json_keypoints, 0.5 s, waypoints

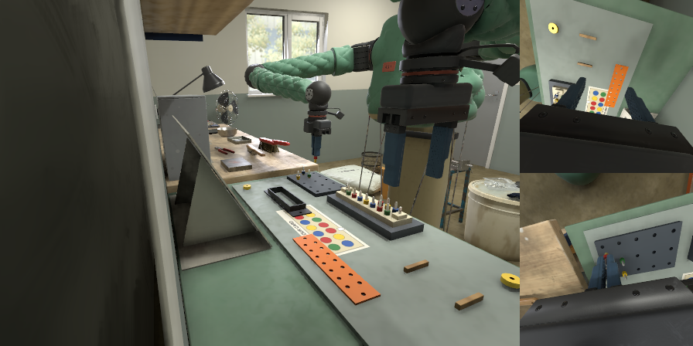R 610 -4 965, 1 0 -100, 20 98 0, 5. L 919 513 1072, 0 0 -100, 98 -20 0, 72. Base. Camera 1299 706 1193, -50 -81 -30, -84 54 -3
{"right": {"points": [609.6, -4.2, 1084.6, 607.9, -16.5, 964.6, 612.9, 7.7, 964.6]}, "left": {"points": [919.6, 513.7, 1192.4, 964.4, 504.2, 1072.4, 874.5, 522.7, 1072.4]}, "base": [0.0, 0.0, 0.000]}

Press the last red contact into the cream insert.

{"right": {"points": [666.4, 178.1, 1098.7, 664.2, 167.8, 978.8, 668.3, 187.4, 978.7]}, "left": {"points": [920.1, 514.3, 1191.8, 964.9, 504.8, 1071.8, 874.9, 523.3, 1071.9]}, "base": [-0.1, -0.1, 0.000]}
